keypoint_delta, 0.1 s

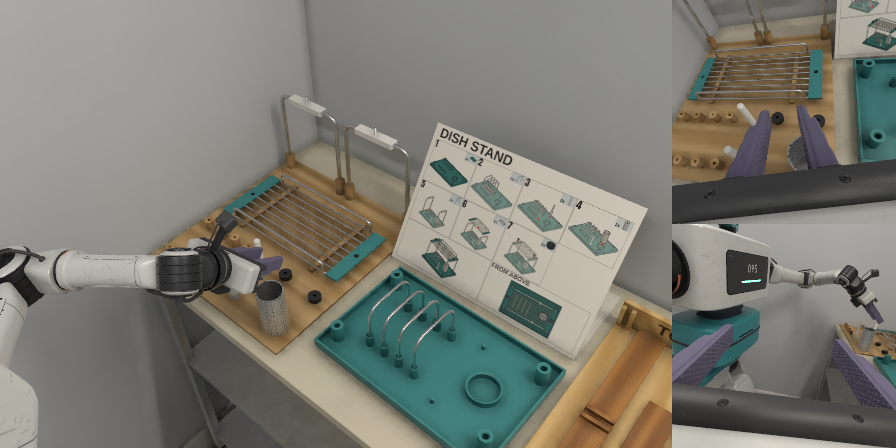R -1 743 143, -81 7 58, 59 2 81, 128. L -183 829 813, 35 63 69, 86 8 -50, 34. Base. Camera 990, -4 68 73, 100 7 0

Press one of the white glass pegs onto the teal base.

R500500500500500501500500501 L455512517496500504493504499
